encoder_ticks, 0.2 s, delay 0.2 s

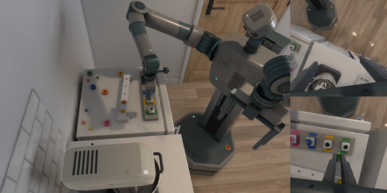R joints 119 48 -115 123 -75 78 -77, 499 -243 1008, 0 -1 -100, 56 83 -1, 14. L joints 146 32 -114 81 -46 106 -135, 538 235 1351, 0 0 -100, 0 100 0, 128. Torso joints 674. Base. Camera 993 278 1940, -41 -45 -79, -77 64 3
3407,2596,741,3444,1194,2940,1170,14,3709,2415,749,2972,1522,3257,514,128,674,0,0,2048

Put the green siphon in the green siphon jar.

3389,2547,739,3450,1183,2902,1220,7,3709,2415,749,2973,1523,3256,514,128,674,0,0,2048
